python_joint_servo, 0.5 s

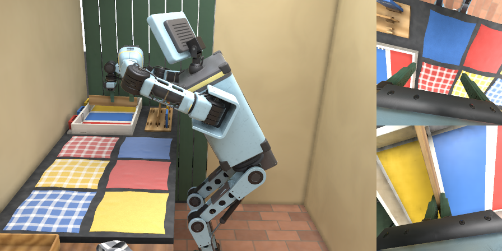R joints 110 46 -64 49 72 -100 0, 625 -498 895, -1 0 -100, 0 100 0, 7. L joints 143 8 -84 91 -68 98 -94, 431 -30 1066, 0 0 -100, 0 100 0, 110. Torso joints 360. Base. Camera 201 1653 1569, -2 -93 -36, -100 1 3
right.servo_j([1.928, 0.796, -1.112, 0.857, 1.254, -1.752, 0.007])
right.gripper.move(0.007)
left.servo_j([2.489, 0.142, -1.470, 1.588, -1.181, 1.711, -1.647])
left.gripper.move(0.110)
torso.move(0.360)
base.move(0.000, 0.000, 0.000)

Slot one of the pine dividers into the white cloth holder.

right.servo_j([1.926, 0.773, -1.118, 0.809, 1.248, -1.752, -0.016])
right.gripper.move(0.000)
